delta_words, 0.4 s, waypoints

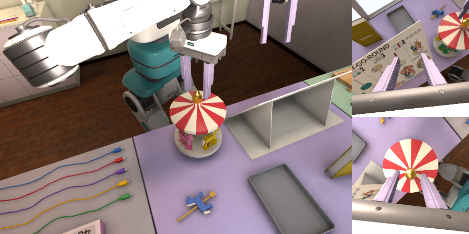R 26 371 427, 0 100 0, -80 0 60, 52. L 259 298 541, -6 84 -54, -99 0 10, 52. Base. Camera 629, -7 75 66, 100 9 0

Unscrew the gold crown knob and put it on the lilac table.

R left 1 down 25 away 1 tipaway 0 L right 0 tipaway 0 B500500500
